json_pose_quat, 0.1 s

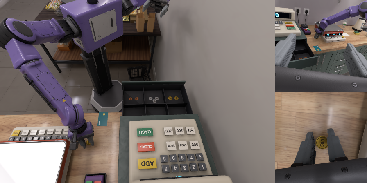R 567 -510 40, 30 -15 -94, -47 -88 0, 26. L 388 145 393, 28 -96 -7, -96 -28 3, 94. Camera 815 -472 709, -35 44 -83, 74 67 5
{"right": {"position": [0.567, -0.510, 0.040], "rotation": [0.039, 0.956, -0.238, 0.165], "gripper": 0.026}, "left": {"position": [0.388, 0.145, 0.393], "rotation": [0.417, 0.591, -0.430, 0.540], "gripper": 0.094}}

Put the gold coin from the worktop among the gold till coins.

{"right": {"position": [0.558, -0.506, 0.057], "rotation": [0.043, 0.956, -0.237, 0.169], "gripper": 0.025}}
